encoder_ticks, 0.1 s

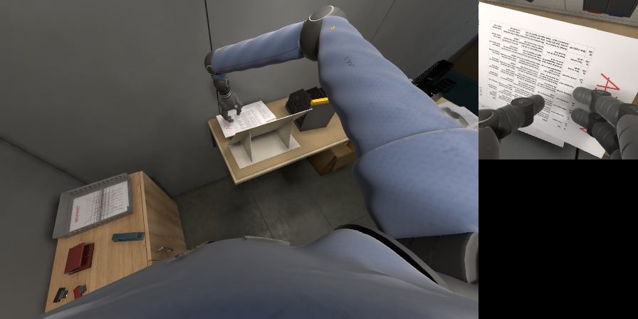R joints 94 8 -118 72 -73 -3 37, 925 -46 1036, 18 -23 -96, -44 85 -28, 36, tips 0 -30 177, 15 28 178, -15 29 178. Torso joints 924. Base. Head -5 56. Camera 131 -9 1727, 55 -5 -83, -9 -100 0
3119,2144,708,2866,1220,2012,2468,36,0,-30,177,15,28,178,-15,29,178,924,0,0,2048,1991,2686

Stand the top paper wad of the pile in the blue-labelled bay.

3113,2054,679,2853,1181,1953,2498,36,0,-30,177,15,28,178,-15,28,178,934,0,0,2048,1991,2686
